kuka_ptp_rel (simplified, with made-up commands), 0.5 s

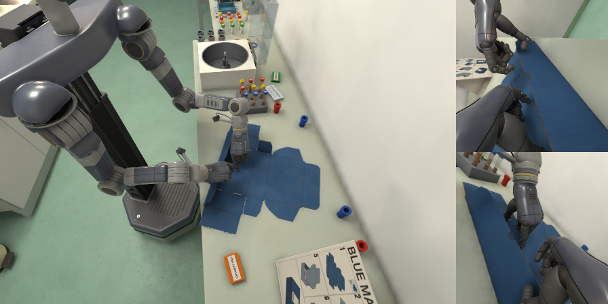R joints 15 7 -21 106 29 -70 -33, 468 -76 51, 16 14 -98, 75 63 21, 27, tips 17 18 106, 16 76 108, 6 44 74, -10 40 66, -21 39 60. L joints 8 28 -22 79 42 -82 -75, 513 49 15, 23 1 -97, -5 100 0, 62, tips 15 5 124, 14 -99 125, 6 -43 74, -10 -41 66, -22 -39 60. Torso joints 579. Base. Camera 604 -476 838, -15 55 -82, 97 26 0

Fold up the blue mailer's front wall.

R: PTP_REL {A1 0.07, A2 -0.47, A3 0.10, A4 0.38, A5 -0.02, A6 0.10, A7 -0.22}
R: GRIP(26.0)
L: PTP_REL {A1 0.01, A2 -0.06, A3 -0.01, A4 0.16, A5 -0.04, A6 -0.06, A7 0.06}
L: GRIP(46.5)
L: SET_index({index_x 1.0, index_y 1.9, index_z 0.2})
